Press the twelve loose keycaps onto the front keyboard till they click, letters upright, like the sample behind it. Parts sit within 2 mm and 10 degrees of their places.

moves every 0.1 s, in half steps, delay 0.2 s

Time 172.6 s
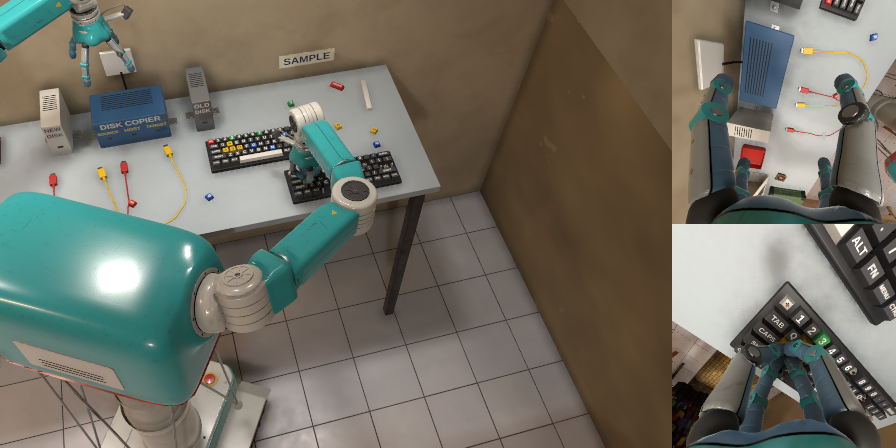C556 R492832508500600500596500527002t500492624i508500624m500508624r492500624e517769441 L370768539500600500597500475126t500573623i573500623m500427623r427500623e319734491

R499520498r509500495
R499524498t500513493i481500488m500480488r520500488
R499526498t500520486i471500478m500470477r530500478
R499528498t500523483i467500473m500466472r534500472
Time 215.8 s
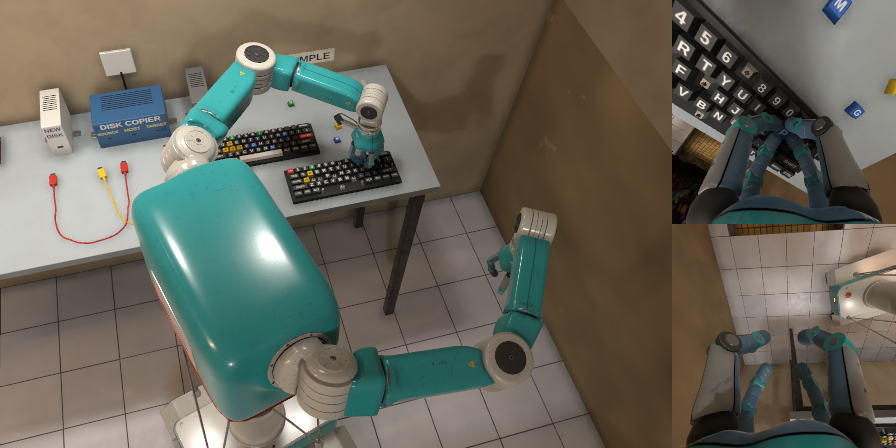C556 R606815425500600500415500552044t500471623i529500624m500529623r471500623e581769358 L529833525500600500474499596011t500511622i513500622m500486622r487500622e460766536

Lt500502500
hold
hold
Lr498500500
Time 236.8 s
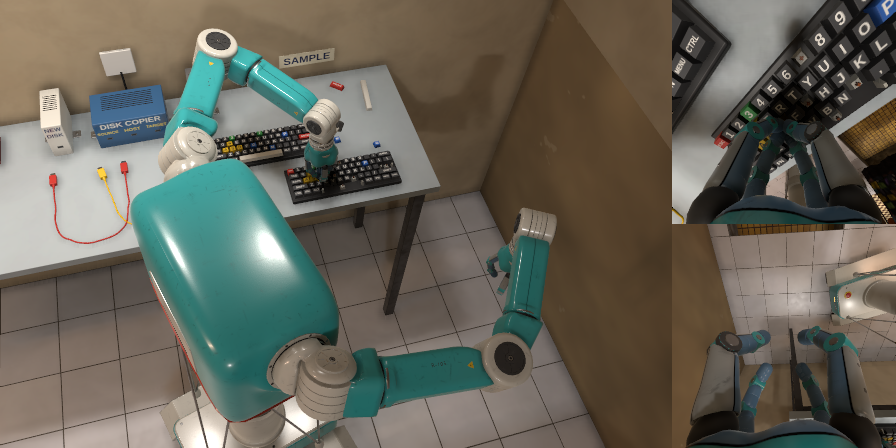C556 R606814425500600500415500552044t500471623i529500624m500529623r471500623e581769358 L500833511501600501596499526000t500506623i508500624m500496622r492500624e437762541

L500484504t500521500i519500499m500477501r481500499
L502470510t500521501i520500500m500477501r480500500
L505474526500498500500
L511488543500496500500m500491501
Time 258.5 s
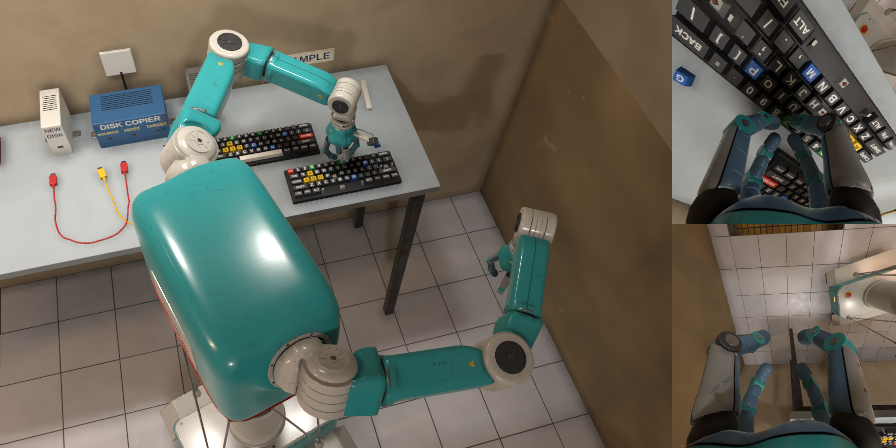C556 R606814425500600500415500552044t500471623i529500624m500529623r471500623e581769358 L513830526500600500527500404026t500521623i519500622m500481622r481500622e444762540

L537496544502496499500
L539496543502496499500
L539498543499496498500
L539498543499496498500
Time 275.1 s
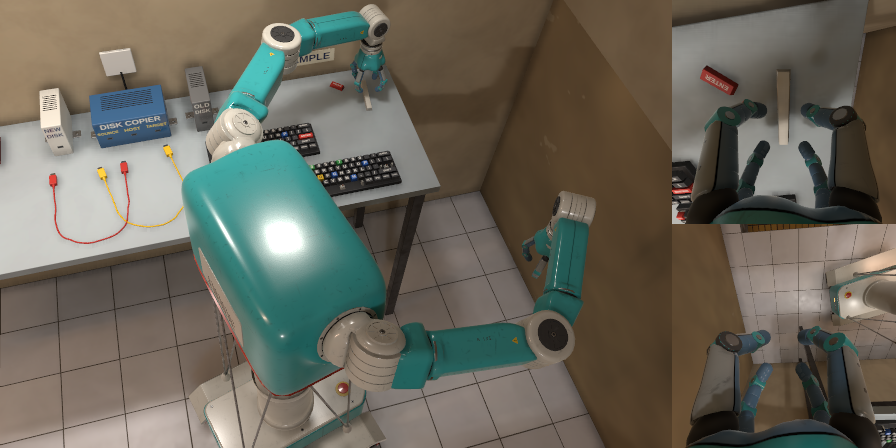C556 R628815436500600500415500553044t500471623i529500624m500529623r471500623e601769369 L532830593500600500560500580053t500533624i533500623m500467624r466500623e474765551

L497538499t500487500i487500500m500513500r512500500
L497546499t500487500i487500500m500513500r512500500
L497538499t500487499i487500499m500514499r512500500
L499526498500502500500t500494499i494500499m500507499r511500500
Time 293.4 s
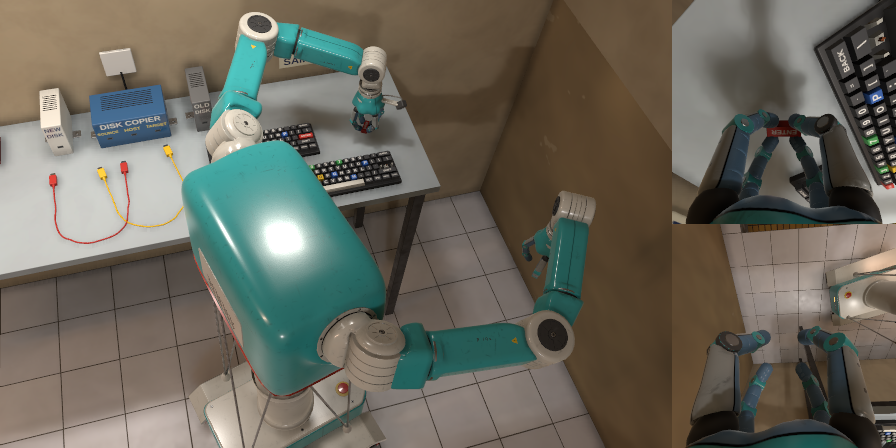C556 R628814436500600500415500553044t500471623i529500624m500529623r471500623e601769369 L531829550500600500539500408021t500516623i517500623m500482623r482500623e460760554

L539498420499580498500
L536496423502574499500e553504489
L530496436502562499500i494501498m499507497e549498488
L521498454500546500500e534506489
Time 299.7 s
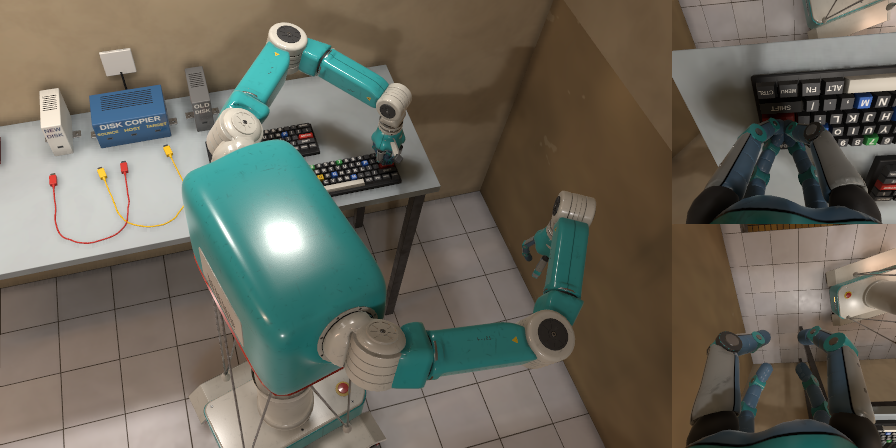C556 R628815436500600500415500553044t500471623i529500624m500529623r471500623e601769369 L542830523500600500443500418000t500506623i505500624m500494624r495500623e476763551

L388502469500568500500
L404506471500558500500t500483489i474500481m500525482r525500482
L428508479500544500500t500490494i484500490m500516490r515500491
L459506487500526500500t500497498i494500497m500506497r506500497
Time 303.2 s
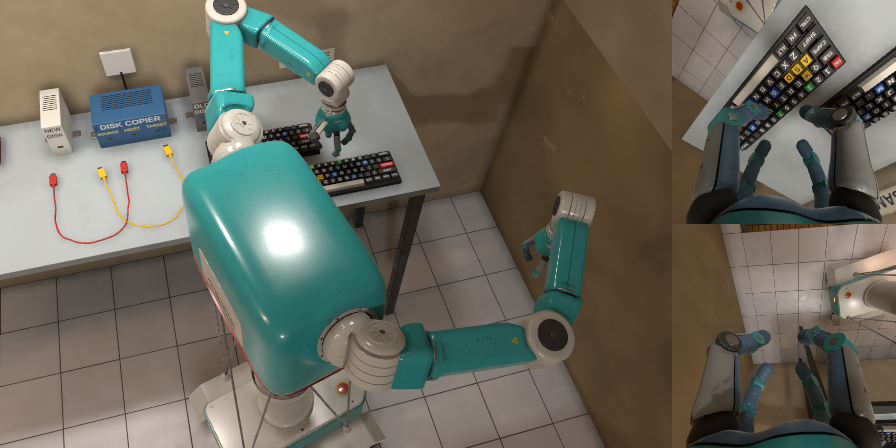C556 R628814436500600500415500553044t500471623i529500624m500529623r471500623e601769369 L506808520500600500404500473049t500531623i531500623m500469623r470500623e442743552

L492484512m500501500
L496494506t500499501i499500500
Lt500499500m500501500
Lt500499500
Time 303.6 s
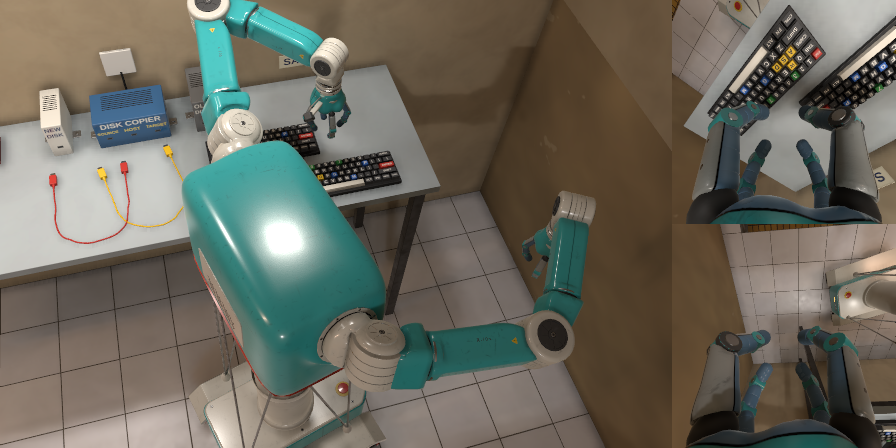C556 R628814436500600500415500553044t500471623i529500624m500529623r471500623e601769369 L503800524500600499404500473047t500530623i530500623m500470623r470500623e436739549

hold
hold
hold
hold
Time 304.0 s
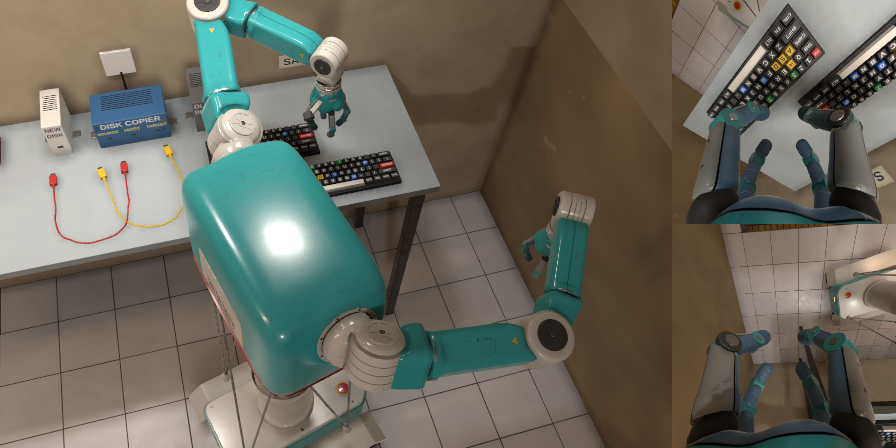C556 R628815436500600500415500553044t500471623i529500624m500529623r471500623e601769369 L503800525500600499404500473045t500529623i529500623m500470623r470500623e435739549

hold
hold
hold
hold
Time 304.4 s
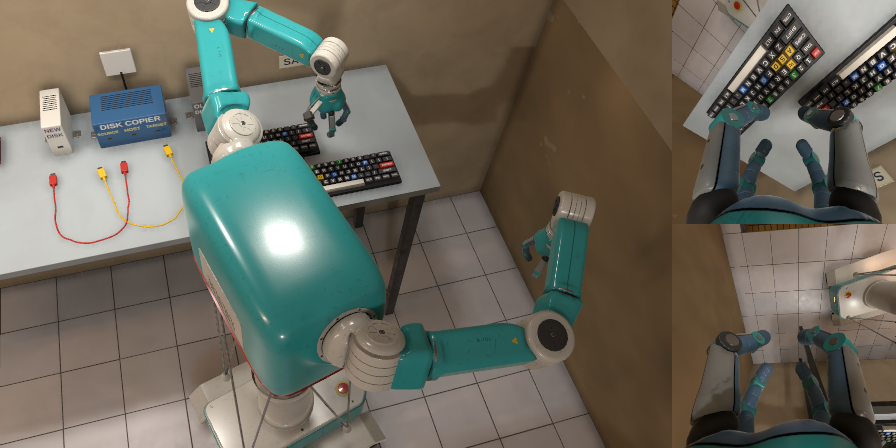C556 R628815436500600500415500553044t500471623i529500624m500529623r471500623e601769369 L503800525500600500404500473045t500529623i529500623m500470623r470500623e435739549

done
